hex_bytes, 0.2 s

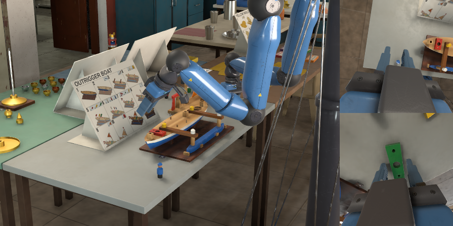R 283 871 2429, 0 100 0, 89 0 45, 48. L -86 638 1760, -49 82 29, 51 1 86, 30. Base. Camera 901, 0 35 94, 100 0 0

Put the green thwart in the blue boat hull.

7FD8058AE7FE8188007E1800800800800800800AE1800800800
